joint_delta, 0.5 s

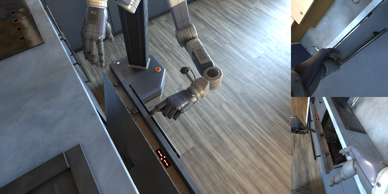R joints -84 65 47 100 -68 -96 2, 423 67 937, 0 0 -100, 100 0 0, 96, tips 15 -12 123, 21 106 124, 4 106 125, -13 107 122, -28 104 102. L joints 65 30 -43 73 97 -67 -85, 559 304 773, 54 -41 -73, -51 53 -68, 0, tips 33 -78 95, 29 -113 120, 6 -40 64, -10 -37 59, -22 -38 55. Torso joints 451. Camera 792 311 1348, -46 -14 -88, -23 97 -3

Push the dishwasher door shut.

R500500500500500500500500 L329567501426546636501500t500500500i501499499m500500500r500500500l500500500
